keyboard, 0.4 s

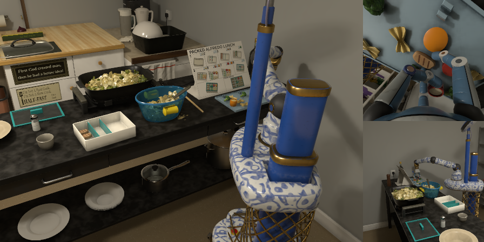R 528 832 1827, -16 98 -9, 86 18 48, 41, tips 0 29 102, 25 14 147, -25 15 147. Base. Camera 1690, 1 50 87, 100 -2 0

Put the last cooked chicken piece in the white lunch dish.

> x6 index -3 -1 1 middle 4 -2 0
